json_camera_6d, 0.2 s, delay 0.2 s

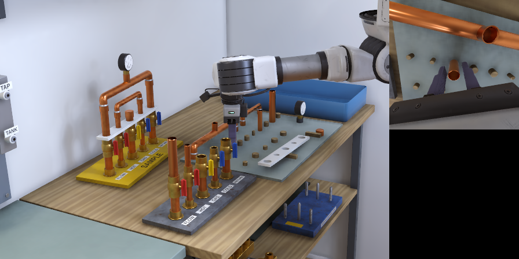R 116 31 1970, 3 94 34, 9 -35 93, 34. Base. Camera 756, -4 -94 -34
{"arm": {"position": [0.116, 0.031, 1.970], "rotation": [-0.995, 0.000, 0.100, 0.093, -0.347, 0.933], "gripper": 0.034}, "base": [0.000, 0.000, 0.000]}

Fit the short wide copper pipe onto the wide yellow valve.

{"arm": {"position": [0.115, 0.032, 1.970], "rotation": [-0.995, 0.000, 0.099, 0.093, -0.347, 0.933], "gripper": 0.000}, "base": [0.000, 0.000, 0.000]}
